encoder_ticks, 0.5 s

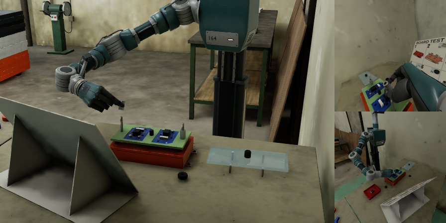R joints 54 44 -54 59 142 -73 -39, 590 -152 169, -38 76 -53, 73 60 33, 5, tips 15 32 124, 16 59 125, 7 46 63, -10 43 56, -22 42 51. Torso joints 728. Base. Camera 1604 543 624, -83 -43 -37, -46 89 0
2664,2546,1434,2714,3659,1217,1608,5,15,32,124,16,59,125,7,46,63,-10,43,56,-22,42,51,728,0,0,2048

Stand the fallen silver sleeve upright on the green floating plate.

2582,2624,1465,2859,3658,1396,1836,0,16,46,120,18,46,121,7,45,63,-10,43,56,-21,41,51,728,0,0,2048
